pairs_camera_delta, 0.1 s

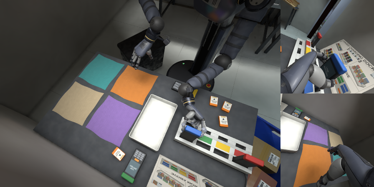R 20 -183 886, 6 48 88, -82 53 -23, 96, tips 15 -12 123, 21 106 124, 4 106 125, -13 107 122, -28 104 102. L 248 187 729, -43 88 -20, -89 -38 26, 63, tips 15 -8 124, 24 -86 125, 6 -86 125, -10 -43 56, -22 -42 51. Base. Camera 891, -6 -48 -88

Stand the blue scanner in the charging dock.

R: position x=+0 y=+0 z=+0 | L: position x=+0 y=+5 z=+8 grip=-15 thumb thumb_x=+1 thumb_y=-17 thumb_z=-1 index index_x=-1 index_y=+9 index_z=+0 middle middle_x=+0 middle_y=+8 middle_z=-1 ring ring_x=+0 ring_y=+0 ring_z=+0 little little_x=+0 little_y=+0 little_z=+0
